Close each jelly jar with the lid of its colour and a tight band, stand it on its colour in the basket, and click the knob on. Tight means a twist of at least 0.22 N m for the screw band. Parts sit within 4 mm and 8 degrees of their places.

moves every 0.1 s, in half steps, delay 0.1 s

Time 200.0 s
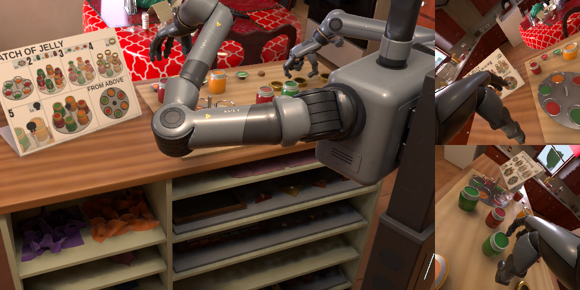C532 R577682666501600499400501502037t518510614i527583615m506544574r487540566e681634624 L478639584499600500570500429096t517513622i529394623m506393625r482393621e487635487

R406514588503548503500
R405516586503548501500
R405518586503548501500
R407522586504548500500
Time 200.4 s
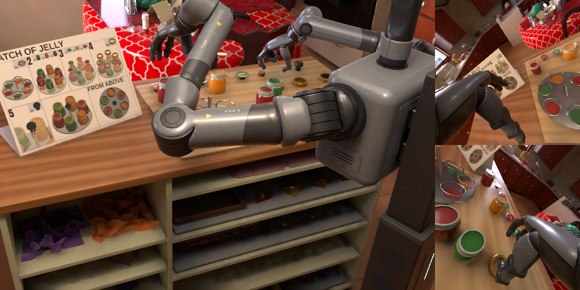C532 R554685688501600498409501542037t518510614i527583615m506544575r487540566e653646634 L478639584499600500570500429096t517513622i529394623m506393625r482393621e487635487

R409528585504548500500
R413532581504548500500
R431538561504548500500
R453538540504544500500
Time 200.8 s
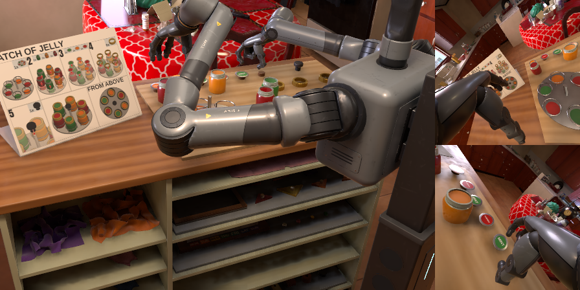C532 R538691703501600498427502568037t518510614i527583615m506544575r487540566e631649635 L478639584499600500570500429096t517513622i529394623m506393625r482393621e486635487

R476526520504528500500
hold
R502502499503502501500
R502502499
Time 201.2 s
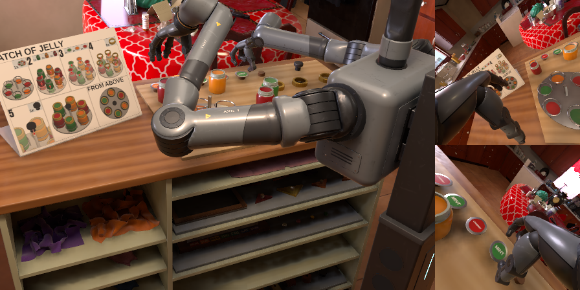C532 R533695707500600500440500580037t518510614i527583615m506544575r487540566e620649633 L478639584500600500570500429096t517513622i529394623m506393625r482393621e487635487

hold
hold
hold
hold
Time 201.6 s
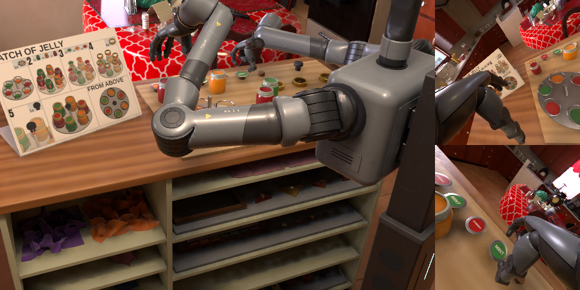C532 R533696707500600500440500580037t518510614i527583615m506544575r487540566e620650633 L478639584500600500570500429096t517513622i529394623m506393625r482393621e487635487

hold
R500520500
R500540500
R500538500
R500524500
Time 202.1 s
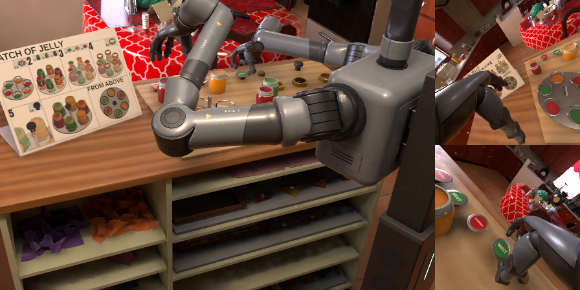C532 R533701707500600500440500580037t518510614i527583615m506544575r487540566e619652632 L478639584500600500570500429096t517513622i529394623m506393625r482393621e487635487

hold
R502502499
hold
hold
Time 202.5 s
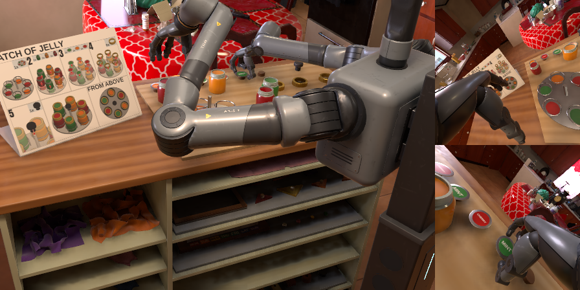C532 R533703707500600500440500580037t518510614i527583615m506544575r487540566e618652631 L478639584500600500570500429096t517513622i529394623m506393625r482393621e487635487

Rt500503496i500497496
R500500500500502500500t500505494i500495494
Ri500495495
Rt500504497i500495498
Rt500505499i500496499
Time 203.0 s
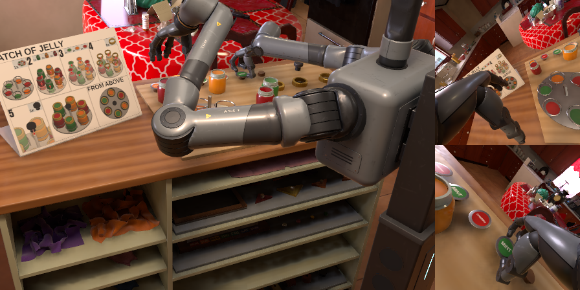C532 R533703707500600500440500580030t518515608i527578609m506544575r487540566e618652631 L478639584500600500570500429096t517513622i529394623m506393625r482393621e487635487

Rt499500500i500499499
R501500502t500502500i500498499m500500499r500500499
R501500502t500503500i500497499m500500497r500500497
R500496500t501504499i500496499
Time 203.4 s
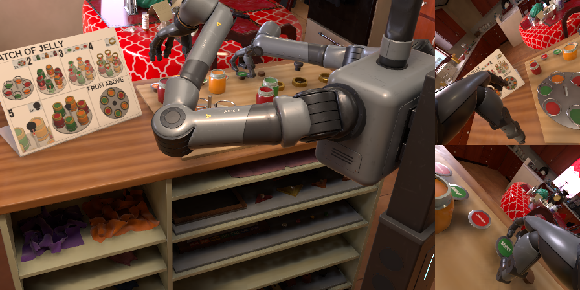C532 R533703708500600500440500580028t517516608i527576609m506544573r487540565e618652631 L478639584500600500570500429096t517513622i529394623m506393625r482393621e487635487

R503490497m500500497r500500497
R515468483t501504499m500500497r500500497
R532446466i500495499m500500497r500500497e570494515
R555438442500502500500e600496515
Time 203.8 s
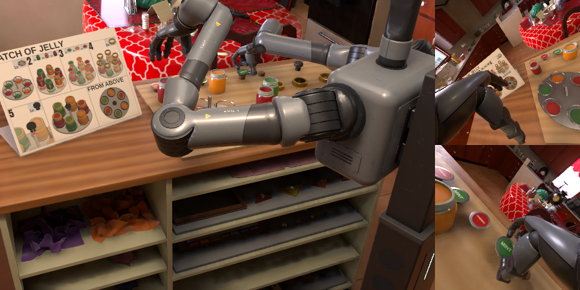C532 R536696704500600500440500580027t517516608i527576609m506544569r487540561e626652633 L478639584500600500570500429096t517513622i529394623m506393625r482393621e487634486

R572444425498504501500m500500497r500501498e616498506
R581450415
R582454412
R581458410497502499500m500501498r500501498
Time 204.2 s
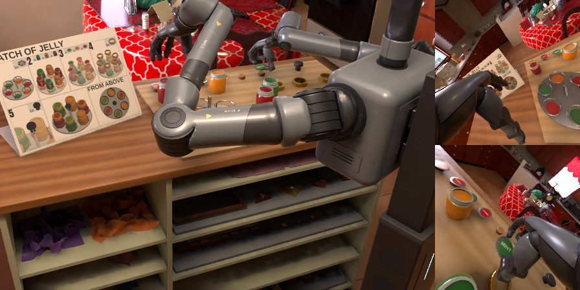C532 R551686689499600501442499581027t517516608i527576609m506544567r487541559e646651634 L479639584500600500570500429096t517513622i529394623m506393625r482393621e487635487

R583460410
R584466412497502499500
R580472413497502499500
R566488427
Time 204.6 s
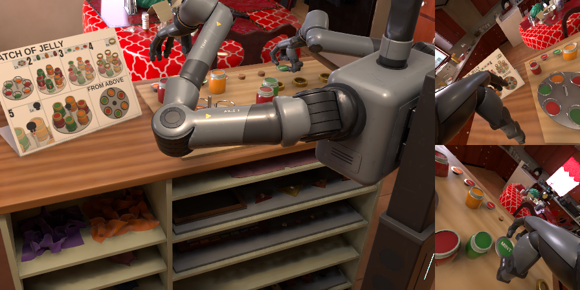C532 R571678667499600501443499582028t517516608i527576609m506545565r487542558e674644627 L479639584500600500570500429096t517513622i529394623m506393625r482393621e487635487

R546502448497502499500e552470473
R524506473e527482485
R508502493e507490497
hold
